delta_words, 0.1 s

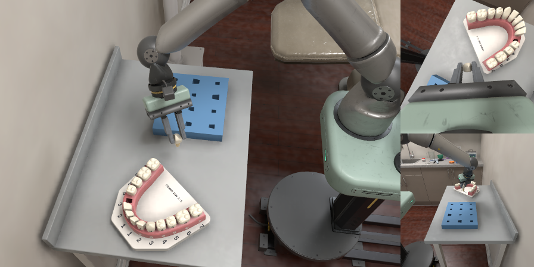R -61 773 530, 22 84 -49, -92 1 -40, 21. Base. Camera 904, 0 82 57, 100 0 0

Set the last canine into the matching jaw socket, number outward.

R left 34 up 5 near 40 tipnear 1 cw 8 tipleft 1 close 3 B500500500
